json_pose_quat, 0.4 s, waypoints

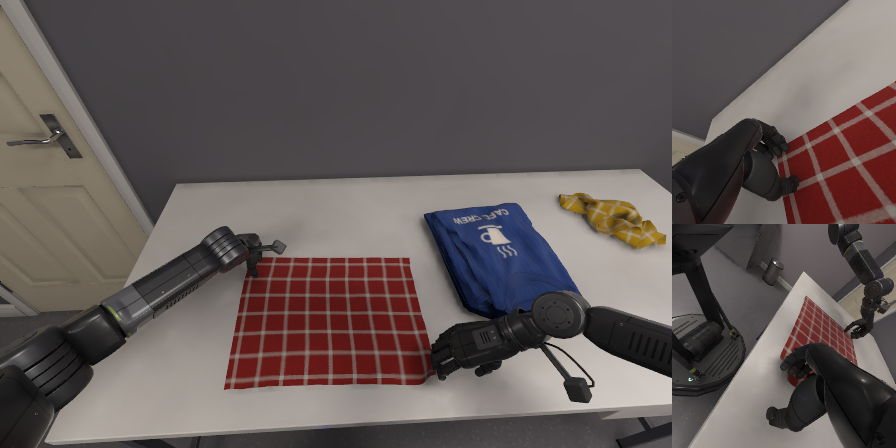R 282 -259 860, 0 0 -100, 3 100 0, 58, tips 15 10 124, 21 84 125, 4 83 125, -13 84 122, -28 86 109. L 583 179 836, 3 0 -100, -100 -3 -3, 38, tips 15 -20 125, 21 -73 125, 4 -73 125, -13 -74 122, -27 -76 109. Base. Head -3 45. Camera 72 -6 1486, 71 -4 -70, -5 -100 0
{"right": {"position": [0.282, -0.259, 0.860], "rotation": [0.000, 0.015, 1.000, 0.002], "gripper": 0.058, "thumb": [0.015, 0.010, 0.124], "index": [0.021, 0.084, 0.125], "middle": [0.004, 0.083, 0.125], "ring": [-0.013, 0.084, 0.122], "little": [-0.028, 0.086, 0.109]}, "left": {"position": [0.583, 0.179, 0.836], "rotation": [0.008, -0.719, 0.695, -0.010], "gripper": 0.038, "thumb": [0.015, -0.020, 0.125], "index": [0.021, -0.073, 0.125], "middle": [0.004, -0.073, 0.125], "ring": [-0.013, -0.074, 0.122], "little": [-0.027, -0.076, 0.109]}, "base": [0.000, 0.000, 0.000], "head": [-0.051, 0.780]}

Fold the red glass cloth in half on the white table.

{"right": {"position": [0.328, -0.245, 0.883], "rotation": [-0.001, 0.158, 0.988, 0.002], "gripper": 0.049, "thumb": [0.015, 0.015, 0.124], "index": [0.021, 0.080, 0.125], "middle": [0.004, 0.081, 0.125], "ring": [-0.013, 0.079, 0.122], "little": [-0.028, 0.081, 0.109]}, "left": {"position": [0.583, 0.180, 0.833], "rotation": [0.008, -0.719, 0.695, -0.011], "gripper": 0.037, "thumb": [0.016, -0.020, 0.124]}}
